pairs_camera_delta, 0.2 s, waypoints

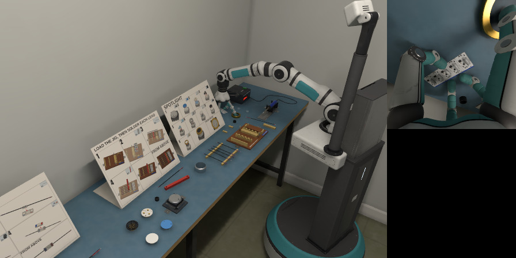R 184 -122 2263, -2 84 53, -83 29 -48, 36, tips 0 -27 133, 107 -35 134, 14 20 133, -14 21 132, -107 -35 134. Base. Camera 1105, 1 -84 -53

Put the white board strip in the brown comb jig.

position x=+5 y=-1 z=-7 rotation rx=+0.0 ry=-0.3 rz=-0.5 grip=-15 thumb thumb_x=+0 thumb_y=+3 thumb_z=-1 index index_x=-4 index_y=+1 index_z=+2 middle middle_x=-1 middle_y=-2 middle_z=-1 ring ring_x=+1 ring_y=-2 ring_z=-1 little little_x=+5 little_y=+2 little_z=+4 | base forward=+0 left=+0 turn_left=+0.0
